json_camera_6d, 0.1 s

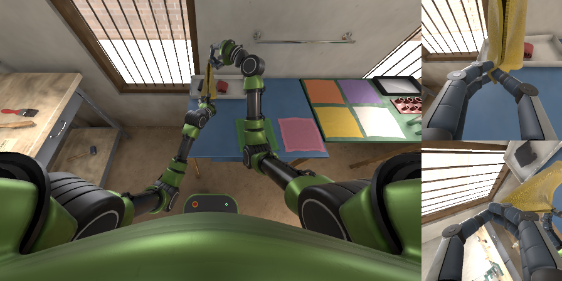R 7 -387 663, -55 -27 79, 40 75 53, 0, tips 0 -6 142, 12 3 144, -12 8 145. L -32 -236 809, -15 -65 74, 98 3 22, 0, tips 0 7 146, 12 -5 148, -12 -5 148. Base. Head 0 63. Camera 1575, 0 -45 -89
{"right": {"position": [0.007, -0.387, 0.663], "rotation": [0.737, -0.604, 0.304, 0.397, 0.750, 0.529], "gripper": 0.000, "thumb": [0.000, -0.006, 0.142], "index": [0.012, 0.003, 0.144], "middle": [-0.012, 0.008, 0.145]}, "left": {"position": [-0.032, -0.236, 0.809], "rotation": [0.164, -0.757, -0.632, 0.975, 0.027, 0.221], "gripper": 0.000, "thumb": [0.000, 0.007, 0.146], "index": [0.012, -0.005, 0.148], "middle": [-0.012, -0.005, 0.148]}, "base": [0.000, 0.000, 0.000], "head": [0.001, 1.101]}

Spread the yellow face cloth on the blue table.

{"right": {"position": [0.018, -0.389, 0.663], "rotation": [0.731, -0.608, 0.310, 0.404, 0.751, 0.522], "gripper": 0.000, "thumb": [0.000, 0.000, 0.140], "index": [0.012, 0.001, 0.143], "middle": [-0.012, 0.000, 0.142]}, "left": {"position": [-0.040, -0.242, 0.805], "rotation": [0.264, -0.739, -0.619, 0.955, 0.111, 0.274], "gripper": 0.000, "thumb": [0.000, -0.009, 0.138], "index": [0.012, 0.007, 0.141], "middle": [-0.012, 0.008, 0.141]}, "base": [0.000, 0.000, 0.000], "head": [0.003, 1.100]}
